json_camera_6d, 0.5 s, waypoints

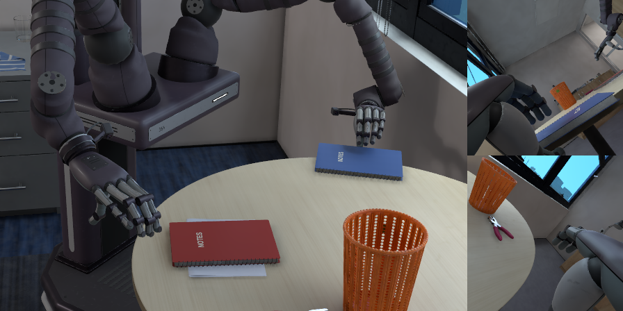R -191 133 1358, 21 96 20, 68 0 -73, 114, tips 15 -48 120, 21 133 124, 4 134 124, -13 134 119, -31 134 100. L 324 -21 1986, -15 85 -51, 6 52 85, 51, tips 15 -10 140, 21 -75 141, 4 -76 141, -12 -76 136, -27 -78 120. Camera 1589, 4 -90 -43
{"right": {"position": [-0.191, 0.133, 1.358], "rotation": [0.699, -0.287, 0.655, 0.684, 0.000, -0.729], "gripper": 0.114, "thumb": [0.015, -0.048, 0.120], "index": [0.021, 0.133, 0.124], "middle": [0.004, 0.134, 0.124], "ring": [-0.013, 0.134, 0.119], "little": [-0.031, 0.134, 0.100]}, "left": {"position": [0.324, -0.021, 1.986], "rotation": [-0.987, -0.099, 0.128, 0.058, 0.519, 0.852], "gripper": 0.051, "thumb": [0.015, -0.010, 0.140], "index": [0.021, -0.075, 0.141], "middle": [0.004, -0.076, 0.141], "ring": [-0.012, -0.076, 0.136], "little": [-0.027, -0.078, 0.120]}}

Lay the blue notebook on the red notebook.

{"right": {"position": [-0.191, 0.134, 1.359], "rotation": [0.699, -0.287, 0.655, 0.684, 0.000, -0.730], "gripper": 0.114, "thumb": [0.015, -0.049, 0.119], "index": [0.021, 0.132, 0.123], "middle": [0.004, 0.133, 0.124], "ring": [-0.013, 0.134, 0.119], "little": [-0.031, 0.134, 0.100]}, "left": {"position": [0.321, -0.007, 1.974], "rotation": [-0.987, -0.099, 0.129, 0.051, 0.568, 0.821], "gripper": 0.034, "thumb": [0.015, -0.021, 0.139], "index": [0.021, -0.061, 0.139], "middle": [0.004, -0.066, 0.140], "ring": [-0.012, -0.067, 0.136], "little": [-0.027, -0.069, 0.121]}}
